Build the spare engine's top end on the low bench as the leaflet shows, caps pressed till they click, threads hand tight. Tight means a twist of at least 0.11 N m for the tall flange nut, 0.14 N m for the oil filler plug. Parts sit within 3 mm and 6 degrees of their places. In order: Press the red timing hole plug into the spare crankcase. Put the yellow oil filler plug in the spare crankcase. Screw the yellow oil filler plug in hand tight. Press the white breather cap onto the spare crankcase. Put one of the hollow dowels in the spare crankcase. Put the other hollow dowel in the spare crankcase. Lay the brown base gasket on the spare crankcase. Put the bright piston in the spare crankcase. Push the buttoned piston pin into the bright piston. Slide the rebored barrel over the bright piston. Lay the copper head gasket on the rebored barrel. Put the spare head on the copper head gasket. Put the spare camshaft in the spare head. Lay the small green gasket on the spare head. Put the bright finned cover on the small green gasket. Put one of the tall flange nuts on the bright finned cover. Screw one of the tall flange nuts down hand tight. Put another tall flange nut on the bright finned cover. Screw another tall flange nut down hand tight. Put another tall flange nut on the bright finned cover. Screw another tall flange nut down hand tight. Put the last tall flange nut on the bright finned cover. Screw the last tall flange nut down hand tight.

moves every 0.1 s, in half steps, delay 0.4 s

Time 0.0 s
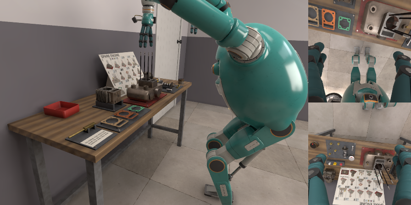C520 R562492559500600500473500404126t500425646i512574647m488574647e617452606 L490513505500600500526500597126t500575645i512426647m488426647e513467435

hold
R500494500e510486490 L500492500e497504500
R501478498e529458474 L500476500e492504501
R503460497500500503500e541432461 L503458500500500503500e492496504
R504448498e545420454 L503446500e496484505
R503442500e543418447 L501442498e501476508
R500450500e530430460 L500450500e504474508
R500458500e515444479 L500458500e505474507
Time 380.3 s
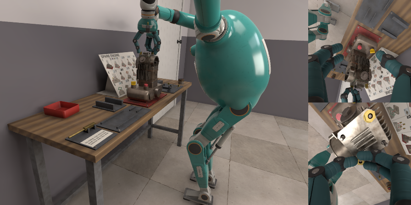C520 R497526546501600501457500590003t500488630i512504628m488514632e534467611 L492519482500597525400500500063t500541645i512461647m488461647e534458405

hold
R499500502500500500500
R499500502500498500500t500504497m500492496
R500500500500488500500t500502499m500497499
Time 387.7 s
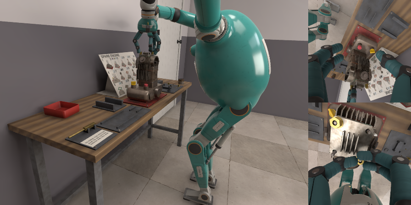C520 R496526547500600501498499600004t500488630i512504628m488513631e534465611 L491519482500597525400500500063t500541645i512461647m488461647e534458405

R505500497500382500500i500503502
R507500498500384500500i500502502e499512504
R507502501500384500500i500502501
R504500501500384500500
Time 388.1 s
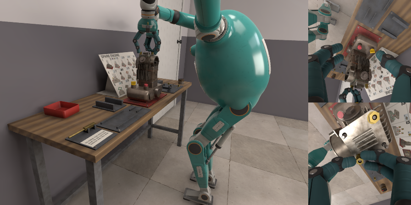C520 R497526546500600501423499564010t500485629i512511629m488515631e533469611 L492519482500597525400500500063t500541645i512461647m488461647e534458405

R503500503500382500500i500501500e499508502
R505500504500384500500
R505498504500384500500
R503500505500382500500
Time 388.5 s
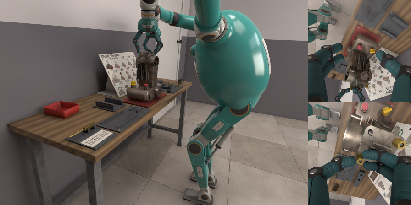C520 R498526546500600501400500494011t500485630i512513630m488514631e533471611 L492519482500597525400500500063t500541645i512461647m488461647e534458405

R501502506500382500500
R501502506501384498500e500506503
R499500504500384500500
R498498506500384500500
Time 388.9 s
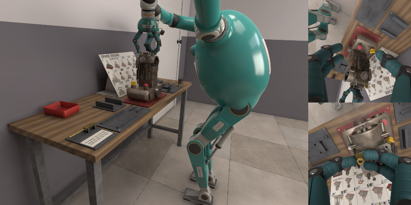C520 R499525546500600501440501420011t500485630i512513630m488514631e533474612 L492519482500597525400500500063t500541645i512461647m488461647e534458405

R498500506500384500500
R497500503500384500500e498506499
R496500502500390500500
R496500502502432501500
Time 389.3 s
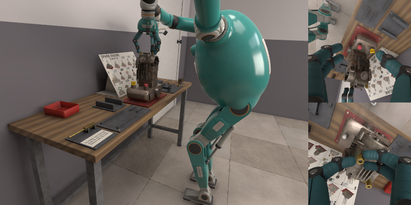C520 R499525548500600501521501402011t500485630i512513630m488514631e533476613 L492519482500597525400500500063t500541645i512461647m488461647e534458405

R499500502500474500500
R500500500
hold
hold
